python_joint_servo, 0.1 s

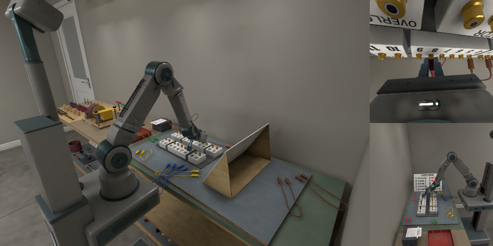R joints 9 35 1 124 -30 -32 12, 635 -13 76, 76 18 -62, -23 97 -1, 12. Torso joints 487. Base. Camera -260 -674 629, 69 62 -36, 65 -75 -4
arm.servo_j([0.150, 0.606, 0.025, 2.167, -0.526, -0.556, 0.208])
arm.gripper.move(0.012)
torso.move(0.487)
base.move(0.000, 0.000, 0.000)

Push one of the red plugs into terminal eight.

arm.servo_j([0.151, 0.604, 0.027, 2.166, -0.528, -0.552, 0.211])
arm.gripper.move(0.027)
